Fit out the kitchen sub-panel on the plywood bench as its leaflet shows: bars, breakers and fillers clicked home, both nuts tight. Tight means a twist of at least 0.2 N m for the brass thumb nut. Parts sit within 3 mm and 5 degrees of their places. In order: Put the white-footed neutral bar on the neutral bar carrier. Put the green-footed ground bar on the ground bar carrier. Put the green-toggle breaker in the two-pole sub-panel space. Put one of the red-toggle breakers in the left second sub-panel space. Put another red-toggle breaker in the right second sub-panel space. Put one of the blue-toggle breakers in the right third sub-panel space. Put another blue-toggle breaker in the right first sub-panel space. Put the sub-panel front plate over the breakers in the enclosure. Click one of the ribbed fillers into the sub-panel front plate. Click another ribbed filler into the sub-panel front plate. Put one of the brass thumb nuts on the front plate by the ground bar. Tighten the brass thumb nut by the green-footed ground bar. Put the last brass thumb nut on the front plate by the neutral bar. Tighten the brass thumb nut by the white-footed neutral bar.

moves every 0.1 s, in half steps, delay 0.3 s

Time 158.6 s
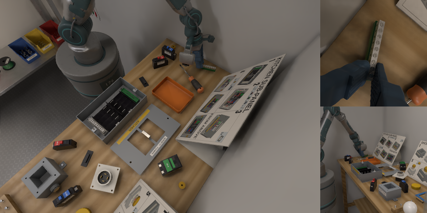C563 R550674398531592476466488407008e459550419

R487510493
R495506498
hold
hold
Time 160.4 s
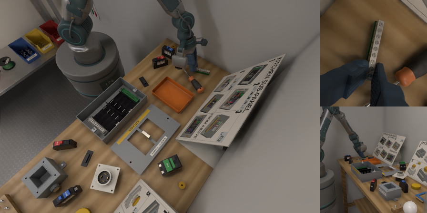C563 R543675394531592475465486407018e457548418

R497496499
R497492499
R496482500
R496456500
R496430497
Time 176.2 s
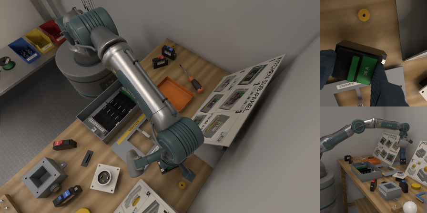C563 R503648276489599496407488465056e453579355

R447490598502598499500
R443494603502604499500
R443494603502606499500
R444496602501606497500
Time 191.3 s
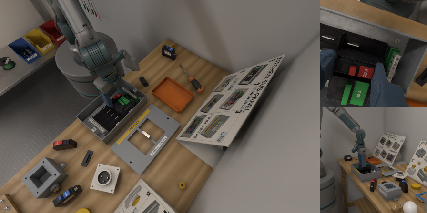C563 R456663351505600507562491578056e414534405

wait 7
R499496503500500500510
R499498503500500500507
R501496502
hold
hold
hold
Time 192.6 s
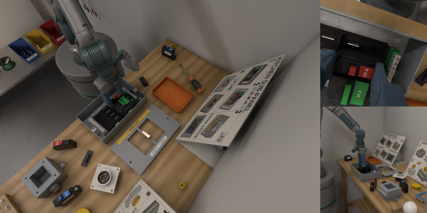C563 R456663351505600507562491578062e414534406

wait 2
R498490501
R498480501
R493464495500504500500
R482452485502508499504
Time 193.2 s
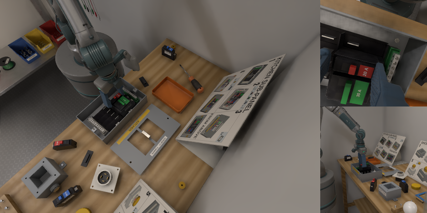C563 R456662351505600507562491578063e413534406

R463454461502516499500
R444464437502526499500
R429482418503534498500
R420494409503538496500
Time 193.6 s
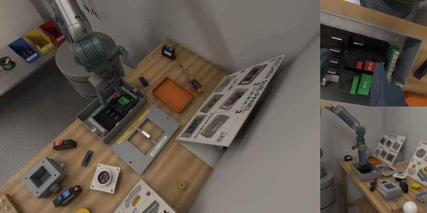C563 R453655349506600507565490575063e411533409

R415498405503540496500
R414498403501540497500
R414500403502540499500
R415500405502540499500
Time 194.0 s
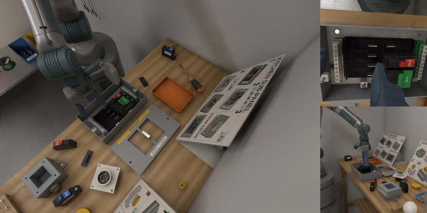C563 R437651328512599508583486554067e408535400

R421504411499538498500
R430508420499534498500
R448520440499524498500
R464528460498516501500
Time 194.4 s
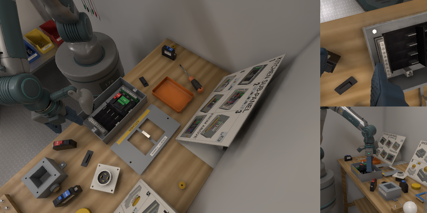C563 R420652308516599506595483528067e404539386

R483526482498508501500
R495518496498504501500
R499510503
hold
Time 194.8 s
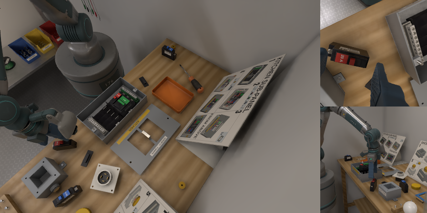C563 R412657298517598504597482515067e401543377

hold
hold
R498508501
R498518501
R497526499
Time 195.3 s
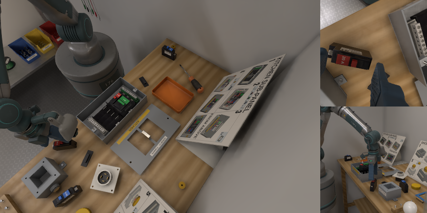C563 R412658298517598504597483515067e401543377

R496526500497500499500
R497518502
R497510504
hold
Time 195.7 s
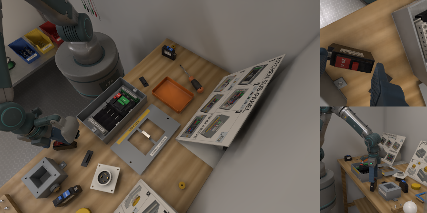C563 R411663298517598503597483515067e401544375

hold
R499496503
R499496503500500500477
hold
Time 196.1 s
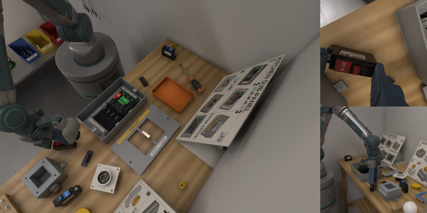C563 R411665298517598503597482515067e400545373

hold
hold
hold
hold
hold
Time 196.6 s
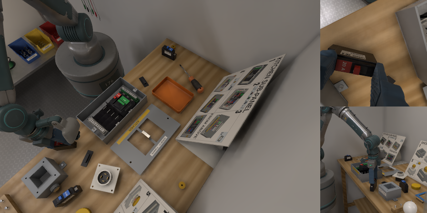C563 R411665298517599503597483515055e400545373

hold
R499486503
R499468503
R499436503
R501410506500498500500
R510398513500494500500
R519406526501488502500
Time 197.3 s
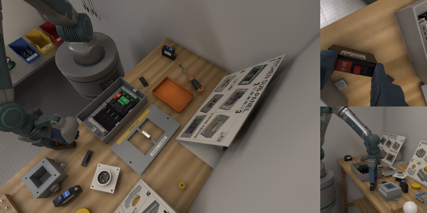C563 R411661298518598503597482515055e400543377

R540432547501476502500
R558458568500464500500
R573480585500454500500
R579492593500450500500
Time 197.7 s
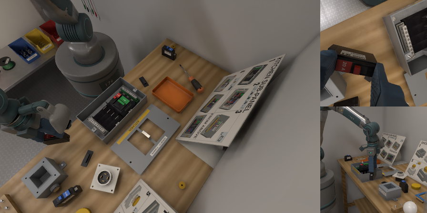C563 R412644300517598503597483519055e401540385

R584498598500448500500
R583500596500448500500
R573506585502454499500
R559516570502462499500
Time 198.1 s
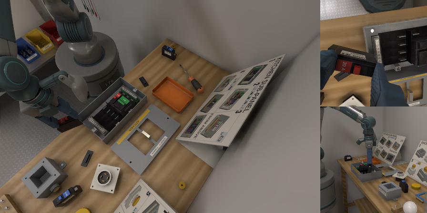C563 R429638319514599508584484551055e406534400

R540526547502474499500
R522532527502486499500
R510528513501494497500
R503518505
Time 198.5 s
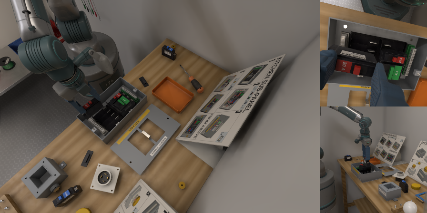C563 R443641335510599512565484575055e408533407

R499506503
hold
hold
R499504503
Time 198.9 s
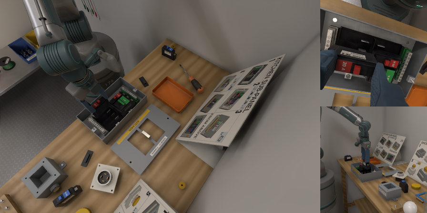C563 R444646337511599513561483577055e409534405

R499510503
R499516503499502503500
R499520503
R501522502
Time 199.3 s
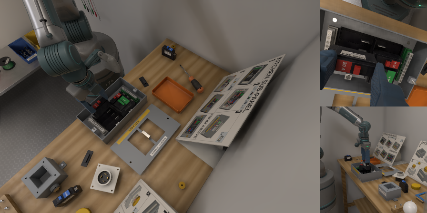C563 R444648337511599513561483577055e409534404

R501522502
R499522503
R499522503
R499522503
